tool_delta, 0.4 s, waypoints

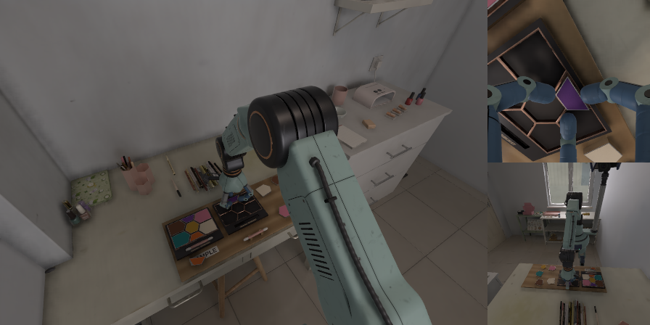R -36 675 520, 0 100 1, 53 -1 85, 30, tips 0 -24 133, 19 11 133, -20 11 133. Base. Camera 1447, 0 68 73, 100 0 0

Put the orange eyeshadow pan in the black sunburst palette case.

R500500492500500500501t500500500i501501500m500500500 B500500500
